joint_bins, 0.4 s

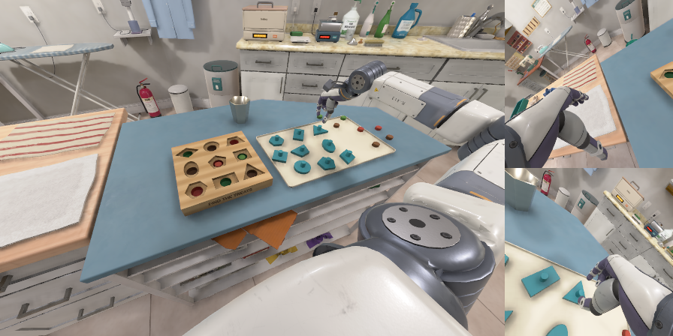R joints 65 95 -61 91 -101 55 -158, 499 -624 1029, 7 0 -100, 93 -35 6, 22, tips 15 21 125, 15 73 125, 6 44 74, -10 41 66, -22 39 60. L joints 131 51 -94 104 -88 88 -127, 523 218 1253, 0 0 -100, -100 0 0, 96, tips 15 12 123, 21 -106 124, 4 -106 125, -13 -107 122, -28 -104 102. Torso joints 680. Base. Camera 117 -43 1392, 58 -37 -73, -53 -84 0

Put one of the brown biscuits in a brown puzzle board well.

123 111 133 62 138 134 92 59 128 128 128 128 128 128 128 128 128 128 128 128 128 128 128 128 128 128 128 128 128 128 255 128 128 128 128 128 128 128 128 128 128 128 128 128 128 128 128 128 128 128
